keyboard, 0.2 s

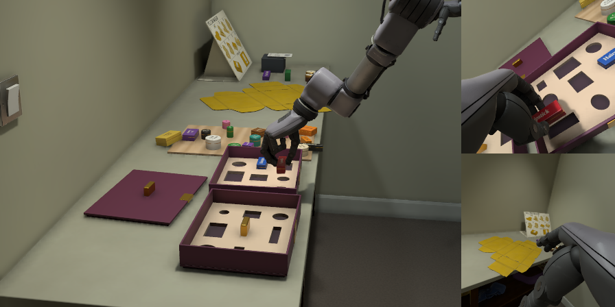R 657 344 2237, -56 82 6, -43 -35 83, 96, tips 15 -12 123, 26 105 124, 5 106 125, -16 106 122, -40 102 103. L 129 572 1568, 4 100 -1, 99 -4 -15, 17, tips 15 -32 124, 22 -63 125, 5 -64 124, -12 -43 56, -28 -40 51. Base. Camera 676, 0 33 94, 100 0 0

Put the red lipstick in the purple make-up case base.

L> x14 B 3 0 0.0
